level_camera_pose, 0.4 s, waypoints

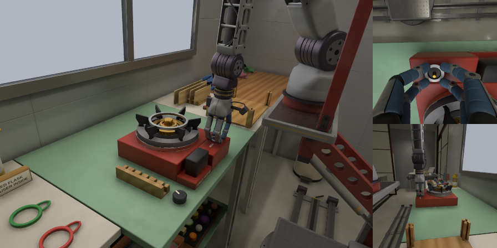R 133 399 749, -1 100 2, -51 1 -86, 18, tips 19 -16 144, 18 18 145, -18 17 145, -18 -19 146. Base. Camera 486, 3 43 90, 100 -6 0
R533600437499600502449501414018t500500500i500500500m500500500r500500500 B500500500

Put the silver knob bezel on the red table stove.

R533600437499600502449501414028t499490502i500507501m500508501r500494501
